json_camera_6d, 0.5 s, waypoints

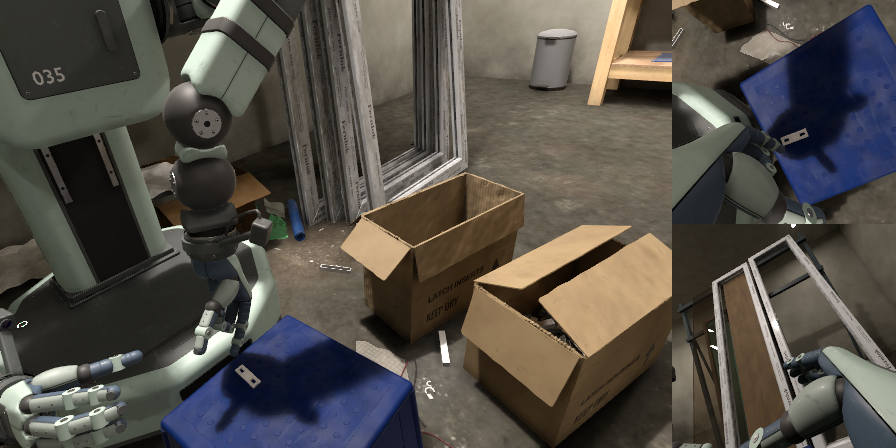R -202 144 377, 93 -24 27, 29 3 -96, 81, tips 13 -10 103, 18 89 104, 3 90 105, -11 90 102. L -141 149 484, -15 94 -29, -23 -32 -92, 47, tips 13 2 104, 12 -80 106, 5 -37 62, -8 -34 56. Camera 730, -7 -86 -51
{"right": {"position": [-0.202, 0.144, 0.377], "rotation": [-0.222, -0.970, -0.102, 0.291, 0.034, -0.956], "gripper": 0.081, "thumb": [0.013, -0.010, 0.103], "index": [0.018, 0.089, 0.104], "middle": [0.003, 0.090, 0.105], "ring": [-0.011, 0.090, 0.102]}, "left": {"position": [-0.141, 0.149, 0.484], "rotation": [0.960, 0.071, -0.270, -0.234, -0.319, -0.918], "gripper": 0.047, "thumb": [0.013, 0.002, 0.104], "index": [0.012, -0.080, 0.106], "middle": [0.005, -0.037, 0.062], "ring": [-0.008, -0.034, 0.056]}}

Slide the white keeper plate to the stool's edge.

{"right": {"position": [-0.202, 0.144, 0.377], "rotation": [-0.222, -0.970, -0.100, 0.291, 0.033, -0.956], "gripper": 0.081, "thumb": [0.013, -0.010, 0.103], "index": [0.018, 0.089, 0.104], "middle": [0.003, 0.090, 0.105], "ring": [-0.011, 0.090, 0.102]}, "left": {"position": [-0.135, 0.156, 0.484], "rotation": [0.960, 0.071, -0.270, -0.234, -0.319, -0.918], "gripper": 0.048, "thumb": [0.013, 0.002, 0.104], "index": [0.012, -0.080, 0.105], "middle": [0.005, -0.037, 0.063], "ring": [-0.008, -0.033, 0.056]}}
